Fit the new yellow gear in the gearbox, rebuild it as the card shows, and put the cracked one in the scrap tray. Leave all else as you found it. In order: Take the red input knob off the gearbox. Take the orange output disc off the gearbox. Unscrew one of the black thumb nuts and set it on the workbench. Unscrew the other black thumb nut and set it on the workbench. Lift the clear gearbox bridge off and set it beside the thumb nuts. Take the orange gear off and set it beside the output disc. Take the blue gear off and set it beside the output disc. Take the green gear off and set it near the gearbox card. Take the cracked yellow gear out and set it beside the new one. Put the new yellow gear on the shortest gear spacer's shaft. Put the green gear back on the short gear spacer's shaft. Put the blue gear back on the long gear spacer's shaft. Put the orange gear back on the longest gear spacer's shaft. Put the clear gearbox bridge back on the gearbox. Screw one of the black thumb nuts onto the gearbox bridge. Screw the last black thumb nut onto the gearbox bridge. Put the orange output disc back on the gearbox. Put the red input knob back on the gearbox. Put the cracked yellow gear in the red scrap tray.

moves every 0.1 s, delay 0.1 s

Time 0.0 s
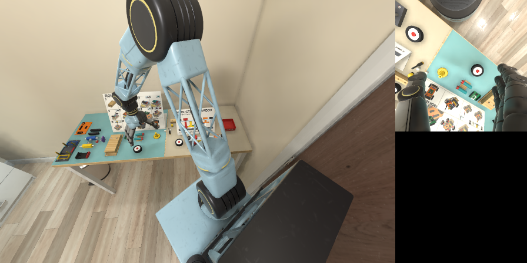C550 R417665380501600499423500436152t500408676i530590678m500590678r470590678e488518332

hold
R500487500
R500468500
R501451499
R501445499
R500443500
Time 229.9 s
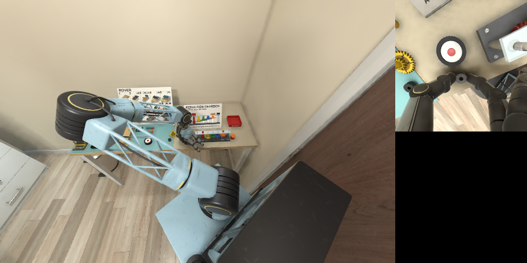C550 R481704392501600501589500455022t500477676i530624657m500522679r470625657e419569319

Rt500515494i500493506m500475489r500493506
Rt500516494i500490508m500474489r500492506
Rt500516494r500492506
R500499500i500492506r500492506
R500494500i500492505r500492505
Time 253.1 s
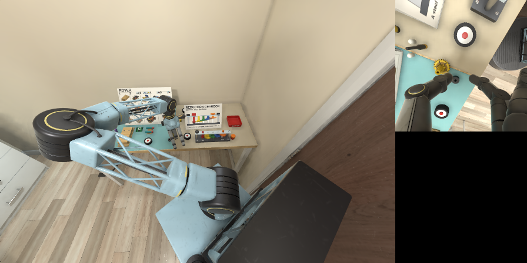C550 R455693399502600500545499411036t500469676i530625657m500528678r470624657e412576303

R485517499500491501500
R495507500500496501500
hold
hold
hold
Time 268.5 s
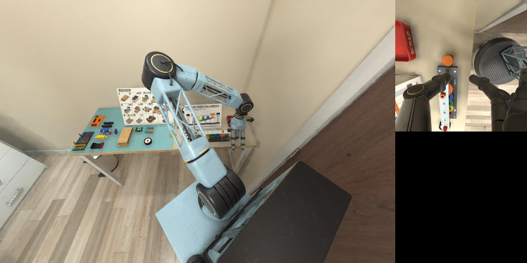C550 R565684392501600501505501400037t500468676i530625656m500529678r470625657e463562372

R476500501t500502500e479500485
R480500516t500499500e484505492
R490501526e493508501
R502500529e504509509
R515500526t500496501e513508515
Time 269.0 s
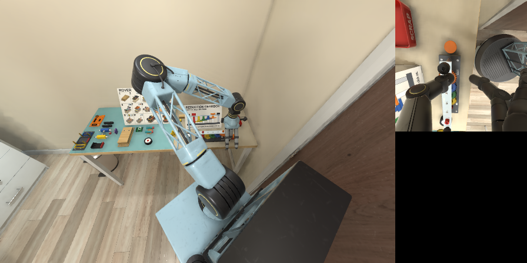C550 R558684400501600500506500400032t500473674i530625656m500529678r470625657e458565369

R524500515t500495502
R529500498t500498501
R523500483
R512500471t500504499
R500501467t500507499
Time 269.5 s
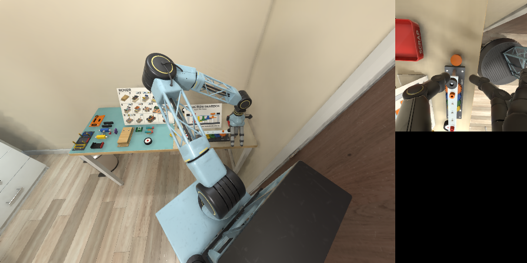C550 R568684398501600500505500400044t500461677i530625656m500529678r470625657e465564374

R486501471t500510498e488494488
R477500484e480497484
R475500501t500503499e478501485
R481500515t500499500e484505492
R491500526t500499500e493508501
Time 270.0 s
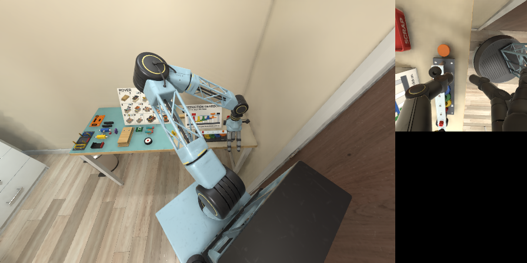C550 R558685394501600500506500400035t500470676i530625656m500529678r470625657e457563368

R502501529e504509509
R514500527e513508515
R515500520t500495502
R502500511t500497501
R493500506
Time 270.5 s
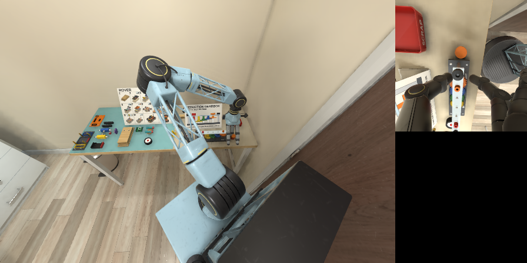C550 R559685405501600500506500400037t500468676i530625656m500529678r470625657e459566372

R503500504t500501500
R515501502
hold
R501500500
hold
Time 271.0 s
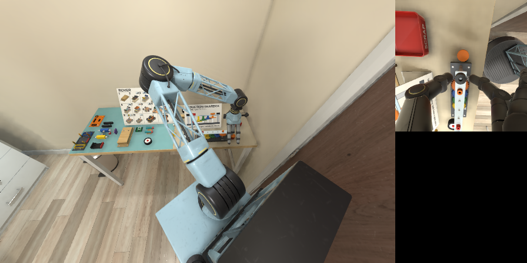C550 R562685407501600500506500400037t500469676i530625656m500529678r470625657e462567374

hold
hold
hold
hold
R500499499500503500500t500502500m500499500
R500498499500506500500t500506500m500495500
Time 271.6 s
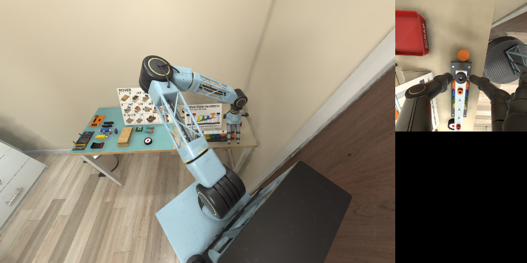C550 R562685407501600500505500400036t500469676i530625656m500529678r470625657e461567373

R500498499500507500500
R500499500500507500500t500506500m500495500
R500500500500507500500t500505500m500495500
R500500500500509500500t500502500m500499500
R500500500500522500500t500506497i500497503m500493497r500498501e494512504
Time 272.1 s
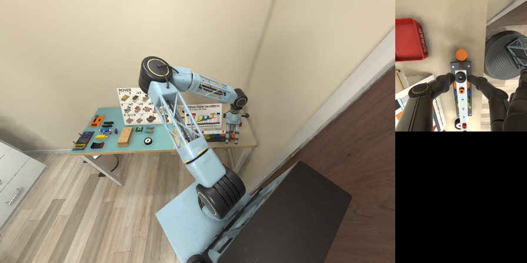C550 R562684407501600500492500400024t500475677i530625656m500522678r470625657e461568374

R500500499500536500500t500513495i500493506m500482493r500495504
R499501500500542500500t500521491i500493506m500472487r500493506
R500500499500543501500i500492506r500492506e492519505
R500500499500543501500t500522491i500492506m500473488r500492506
R500500499500543500500i500492506r500492506
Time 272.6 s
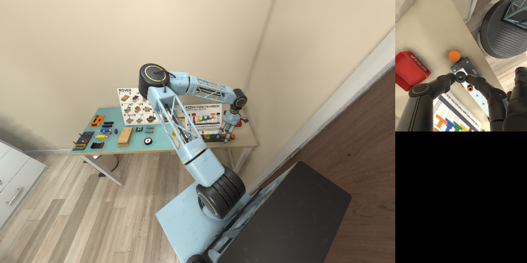C550 R562685407501600500431501427020t500476676i530616664m500519676r470616664e456577376

R500499499500542500500i500492505r500492505
R499500499500542500500i500492505r500492505e493516503
R499500499501542501500i500492505r500492505
R499499499501542501500i500492505r500492505e495516504
R499500499500541501500i500492504r500492504
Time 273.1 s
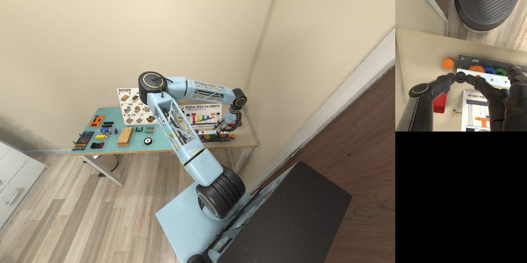C550 R562685407501600501400501497019t500476676i530604672m500519676r470604672e453586378

R498500500500541500500
R499499501500542500500e496514502
R499500500500542501500i500496501r500497501
R499500500500537501500
R499500500500522501500e498509502
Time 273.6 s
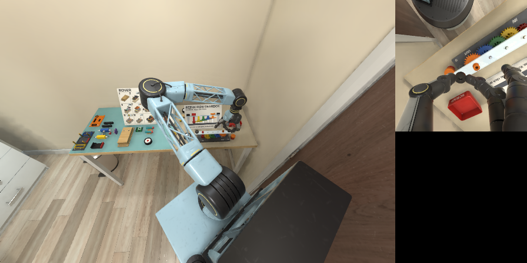C550 R562685407501600500425501567019t500477675i530595676m500519677r470596675e451592379

hold
hold
hold
Rt500514495m500482493
R500500501500501500500t500503499m500495499
Rt500499500m500501500
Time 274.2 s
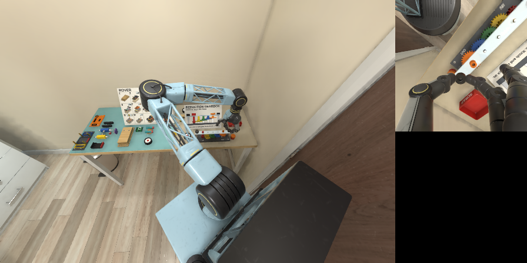C550 R562685407501600500434501575020t500476676i530594676m500519677r470595676e451594380

R500500501500500500500
R500500501t500499500
R500499501m500501500
R500493500t500497500i500502499m500504500r500502499
R500488500500498500500t500493499i500513494m500509500r500513493
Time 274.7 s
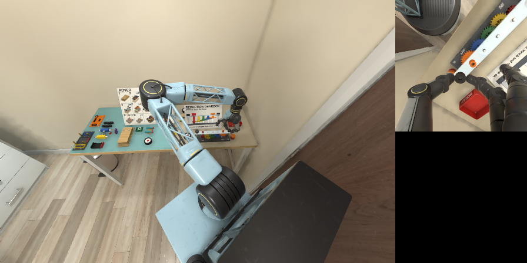C550 R562684407501600500434501576026t500473676i530594676m500522677r470595676e451593379

R499490500500483500500t500489500i500520489m500511501r500517491
R499497500500467500500t500491500m500509501r500516490
R500500499500459499500t500495500i500515490r500515490e503486496
R500500499500458499500i500511492m500503500r500512491
R500500500500458500500i500509493r500509493e504486497
